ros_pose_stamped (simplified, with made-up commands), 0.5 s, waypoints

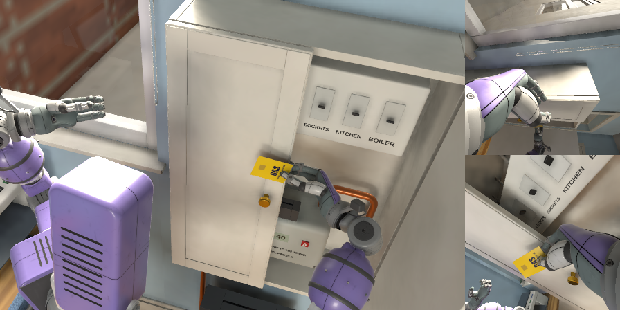R 557 126 320, -71 71 0, 71 71 0, 0, tips 18 50 122, 21 61 124, 4 58 126, -15 126 113. L 215 415 431, 70 -62 37, -72 -58 39, 26, tips 15 -26 124, 20 -67 126, 4 -67 125, -13 -67 122. Camera 42 -436 1031, 41 63 -66, 87 -49 7
right_pose: {position: {x: 0.5573, y: 0.1264, z: 0.3198}, orientation: {x: -0.271, y: -0.653, z: -0.272, w: 0.653}}
right_gripper: {position: 0.0000}
right_thumb: {thumb_x: 0.0181, thumb_y: 0.0504, thumb_z: 0.1216}
right_index: {index_x: 0.0214, index_y: 0.0610, index_z: 0.1241}
right_middle: {middle_x: 0.0043, middle_y: 0.0583, middle_z: 0.1256}
right_ring: {ring_x: -0.0148, ring_y: 0.1260, ring_z: 0.1131}
left_pose: {position: {x: 0.2150, y: 0.4150, z: 0.4308}, orientation: {x: 0.557, y: -0.081, z: 0.692, w: 0.452}}
left_gripper: {position: 0.0260}
left_thumb: {thumb_x: 0.0152, thumb_y: -0.0262, thumb_z: 0.1241}
left_index: {index_x: 0.0205, index_y: -0.0671, index_z: 0.1255}
left_middle: {middle_x: 0.0042, middle_y: -0.0672, middle_z: 0.1249}
left_ring: {ring_x: -0.0128, ring_y: -0.0674, ring_z: 0.1219}

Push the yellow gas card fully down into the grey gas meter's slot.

right_pose: {position: {x: 0.5280, y: 0.0971, z: 0.3203}, orientation: {x: -0.214, y: -0.687, z: -0.207, w: 0.663}}
right_thumb: {thumb_x: 0.0181, thumb_y: 0.0554, thumb_z: 0.1166}
right_index: {index_x: 0.0204, index_y: 0.0490, index_z: 0.1191}
right_middle: {middle_x: 0.0033, middle_y: 0.0583, middle_z: 0.1246}
right_ring: {ring_x: -0.0146, ring_y: 0.1240, ring_z: 0.1148}
left_pose: {position: {x: 0.2147, y: 0.4150, z: 0.4308}, orientation: {x: 0.557, y: -0.082, z: 0.692, w: 0.452}}
left_gripper: {position: 0.0262}
left_thumb: {thumb_x: 0.0152, thumb_y: -0.0265, thumb_z: 0.1239}
left_index: {index_x: 0.0203, index_y: -0.0666, index_z: 0.1254}
left_middle: {middle_x: 0.0043, middle_y: -0.0672, middle_z: 0.1249}
left_ring: {ring_x: -0.0126, ring_y: -0.0668, ring_z: 0.1212}
